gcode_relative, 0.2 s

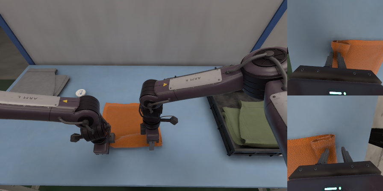R 388 -33 30, -23 -2 -97, -97 -5 23, 41. L 381 158 32, 16 1 -99, 99 4 16, 14. Base. Head 0 49. Camera 134 1 646, 66 0 -75, 0 -100 0

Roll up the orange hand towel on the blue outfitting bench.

T1 G91 G1 X-1.6 Y0.0 Z-3.4 A0.4 B-6.9 C0.0 S38.1
T2 G91 G1 X0.0 Y0.0 Z0.0 A0.0 B0.0 C0.0 S11.7
